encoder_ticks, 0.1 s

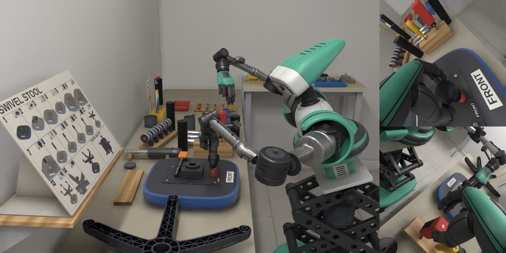R joints 131 74 -82 96 137 -107 -65, 441 -305 278, -1 -2 -100, -26 97 -2, 41, tips 15 19 125, 24 74 125, 6 75 126, -10 40 66, -22 39 60. L joints 107 53 -77 110 112 -68 -33, 499 78 144, 1 -2 -100, -4 100 -2, 56, tips 15 -12 124, 24 -83 126, 6 -83 125, -10 -40 61, -21 -39 55. Torso joints 94. Base. Camera 430 1556 777, 10 -94 -32, -99 -10 -2
3536,2888,1119,3139,3605,833,1304,41,15,19,125,24,74,125,6,75,126,-10,40,66,-22,39,60,3269,2655,1173,3299,3317,1275,1671,56,15,-12,124,24,-83,126,6,-83,125,-10,-40,61,-21,-39,55,94,0,0,2048

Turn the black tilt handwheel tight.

3535,2887,1118,3139,3604,833,1303,40,15,19,125,24,74,125,6,75,126,-10,40,66,-21,39,60,3300,2711,1142,3416,3136,1360,2037,57,15,-11,124,24,-82,126,6,-83,125,-10,-40,63,-21,-39,57,94,0,0,2048
